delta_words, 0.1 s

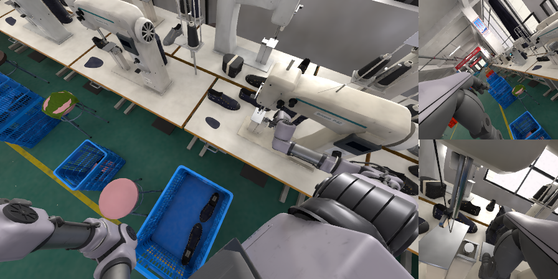R 373 727 400, -7 97 25, 62 -16 77, 16, tips 15 25 109, 23 67 110, 5 43 74, -11 40 66, -27 38 59. L -495 350 6, -41 89 21, 73 46 -51, 96, tips 15 12 123, 26 -105 124, 5 -106 125, -16 -106 122, -40 -102 103. Base. Head -35 69. Camera 925, 0 93 36, 100 0 0

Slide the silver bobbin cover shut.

R right 26 up 3 near 21 tipaway 8 cw 2 tipright 3 close 1t500500500i500501500m500500500r500500500l500500500 L right 0 tipaway 0 B500500500
